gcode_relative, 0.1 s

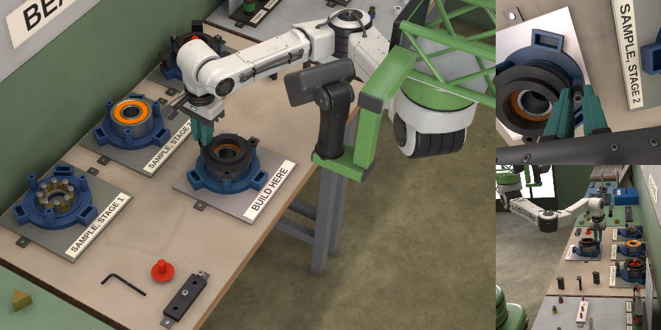R 831 15 79, 0 0 -100, 99 -11 0, 16. Base. Camera 91 1066 1364, 35 -59 -73, -86 -51 0

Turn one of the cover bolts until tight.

G91 G1 X-1.0 Y-0.5 Z4.0 A0.3 B-0.4 C1.4 S16.3
